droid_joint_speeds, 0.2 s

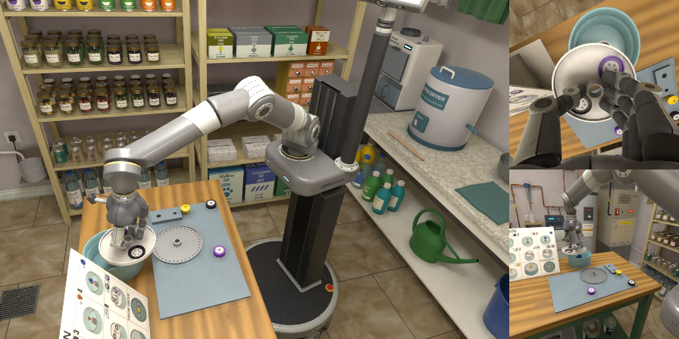R joints -26 50 -26 66 -6 75 109, 756 109 170, 8 -10 -99, -62 -79 3, 28, tips 0 -25 176, 30 22 178, 0 26 179, -30 22 177. Torso joints 827. Base. Camera 846 909 987, -44 -68 -59, -86 50 7

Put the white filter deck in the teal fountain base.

[0.04, 0.18, -0.16, -0.29, 0.03, 0.29, 0.47, 0.91, 0.000, -0.007, 0.000, 0.000, 0.000, 0.000, 0.000, 0.000, 0.000, 0.000, 0.000, 0.000, 0.000, 0.000, 0.000, 0.00]
